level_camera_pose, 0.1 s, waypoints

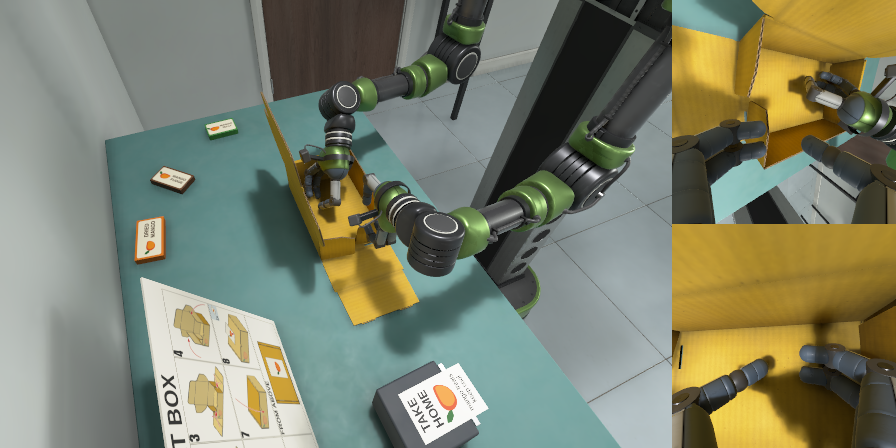R -33 702 618, -36 88 -32, -42 15 89, 29, tips 0 -24 130, 12 23 130, -12 22 130. L 77 613 513, -27 81 53, -26 -59 77, 33, tips 0 26 129, 12 -25 131, -12 -24 131. Base. Camera 714, 2 78 62, 100 -2 0
R492676404464588468458515589029t500500500i500500500m500500500 L519653378473581553474441577033t500500500i500500500m500500500 B500500500

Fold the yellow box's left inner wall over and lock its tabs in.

R492679404465588467458517589038m500518510 L532662355475591534467459585027t500496498i500504498m500503499
